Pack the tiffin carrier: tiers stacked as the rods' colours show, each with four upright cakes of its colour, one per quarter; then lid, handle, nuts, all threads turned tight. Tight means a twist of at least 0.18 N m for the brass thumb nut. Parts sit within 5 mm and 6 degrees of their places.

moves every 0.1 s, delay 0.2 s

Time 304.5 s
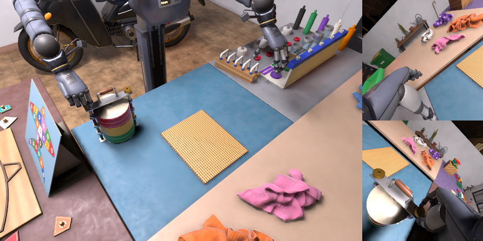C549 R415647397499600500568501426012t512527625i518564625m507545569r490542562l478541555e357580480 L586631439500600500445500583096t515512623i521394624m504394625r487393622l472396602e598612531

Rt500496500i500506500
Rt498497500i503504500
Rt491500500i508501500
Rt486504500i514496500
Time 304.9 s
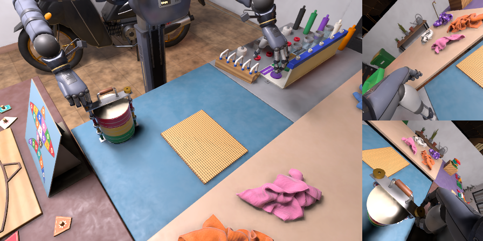C549 R415647398499600501568501426018t515524624i515568625m507545569r490542562l478541555e357580480 L586631439500600500445500583096t515512623i521394624m504394625r487393622l472396602e598612531

Rt485508500i514492500
Rt491509500i508492500
Rt501511499i499490498
Rt509514499i493487497
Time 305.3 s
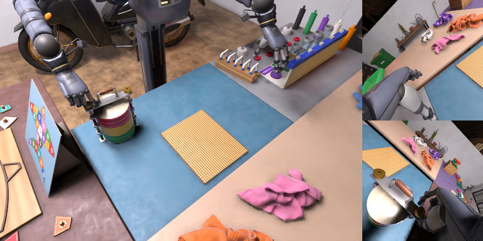C549 R415647398499600500568501426014t501526625i530566625m507545569r490542562l478541555e357580480 L586631439500600500445500583096t515512623i521394624m504394625r487393622l472396602e598612531

Rt512514498i492486495
Rt513508499i494489496
Ri494490496
Rt513509498i493490495
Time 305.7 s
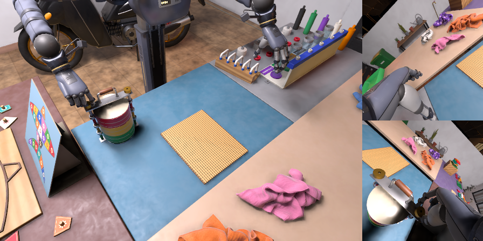C549 R415647398499600500568501426003t500534624i529559625m507545569r490542562l478541555e357580480 L586631439500600500445500583096t515512623i521394624m504394625r487393622l472396602e598612531

Rt513510497i493489495
Rt513512496i493489495
Rt513513496i494488495
Rt512514495i494487495
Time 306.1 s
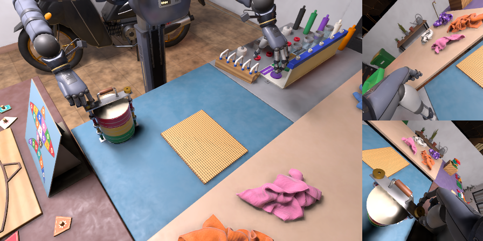C549 R415647398499600500568501426008t505530625i525562625m507545569r490542562l478541555e357580480 L586631439500600500445500583096t515512623i521394624m504394625r487393622l472396602e598612531

Rt511516495
hold
Rt502499500i499503500
Rt500496500i499506500
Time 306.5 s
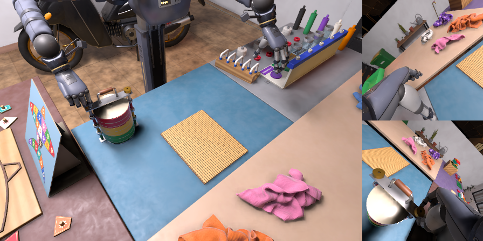C549 R415647397499600500568501426013t513527624i517564625m507545569r490542562l478541555e357580480 L586631439500600500445500583096t515512623i521394624m504394625r487393622l472396602e598612531

Rt499496500i501505500
Rt494498500i506502500
Rt488502500i512498500
Rt484506500i514494500
